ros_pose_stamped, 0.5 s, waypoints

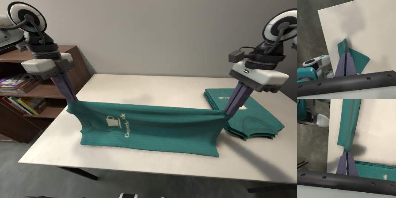R 412 -288 211, -17 0 -99, 99 0 -17, 4. L 418 341 220, -15 0 -99, 99 0 -15, 4. Base. Camera 151 6 507, 71 5 -70, 7 -100 0
right_pose: {position: {x: 0.4123, y: -0.2878, z: 0.2108}, orientation: {x: -0.704, y: -0.705, z: 0.060, w: 0.061}}
right_gripper: {position: 0.0040}
left_pose: {position: {x: 0.4179, y: 0.3406, z: 0.2199}, orientation: {x: -0.705, y: -0.705, z: 0.054, w: 0.053}}
left_gripper: {position: 0.0043}
base: {forward: 0.0000, left: 0.0000, turn_left: 0.000}

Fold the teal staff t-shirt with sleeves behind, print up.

right_pose: {position: {x: 0.4440, y: -0.2877, z: 0.1720}, orientation: {x: -0.704, y: -0.704, z: 0.069, w: 0.070}}
right_gripper: {position: 0.0012}
left_pose: {position: {x: 0.4528, y: 0.3405, z: 0.1859}, orientation: {x: -0.705, y: -0.705, z: 0.055, w: 0.055}}
left_gripper: {position: 0.0012}
base: {forward: 0.0001, left: 0.0000, turn_left: 0.000}
